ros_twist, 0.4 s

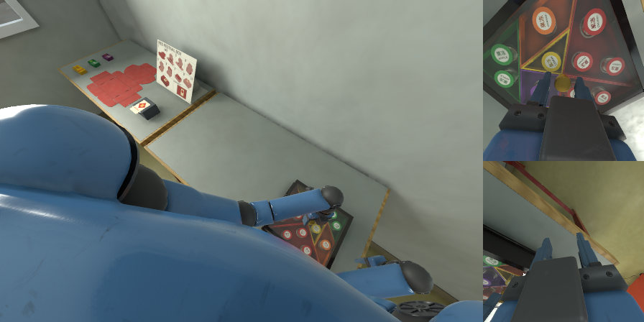R 240 -452 57, 0 0 -100, -83 -56 0, 50. L 332 -211 81, -18 -10 -98, -48 87 0, 48. Base. Camera 90 27 850, 45 20 -87, 41 -91 0

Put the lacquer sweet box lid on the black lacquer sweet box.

right_twist: {linear: {x: 0.017, y: -0.025, z: 0.031}, angular: {x: -0.02, y: -0.01, z: 0.00}}
right_gripper: {position: 0.080}
left_twist: {linear: {x: -0.002, y: -0.001, z: 0.022}, angular: {x: 0.00, y: 0.00, z: 0.00}}
left_gripper: {position: 0.048}
cmd_vel: {linear: {x: 0.000, y: 0.000}, angular: {z: 0.000}}
